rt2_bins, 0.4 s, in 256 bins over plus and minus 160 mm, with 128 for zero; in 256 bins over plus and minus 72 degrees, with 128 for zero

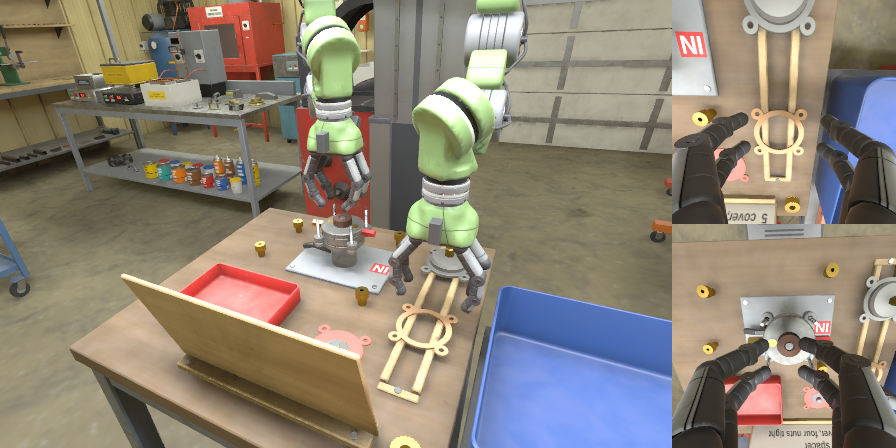R 412 -3 965, 0 -1 -100, 0 100 -1, 32, tips 18 -24 146, 18 24 147, -18 24 146, -18 -24 146. L 511 209 892, 1 0 -100, 0 100 0, 81, tips 18 49 147, 18 -48 147, -18 -48 147, -18 48 147. Base. Camera 975 296 1251, -78 -42 -47, -45 89 -5

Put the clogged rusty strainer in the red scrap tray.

0 126 133 125 128 128 128 190 128 128 128 128 128 128 128 128 128 128 128 128 88 139 164 128 128 128 92 128 128 128 128 128 128 128 128 128 128 128 128 128 128 128
